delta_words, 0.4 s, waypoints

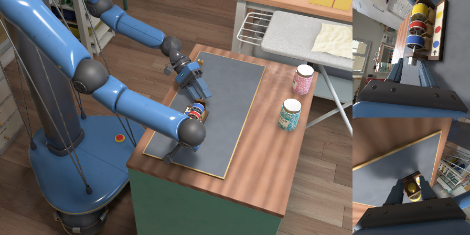R 18 1015 849, -10 81 58, -87 -36 35, 43. L 93 1012 1031, 51 42 -75, -45 87 18, 42. Base. Camera 1069, 0 73 68, 100 0 0

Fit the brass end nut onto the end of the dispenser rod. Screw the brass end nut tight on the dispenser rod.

R up 5 near 5 tipaway 0 open 14 L left 3 up 3 away 7 tipaway 0 open 14 B500499500
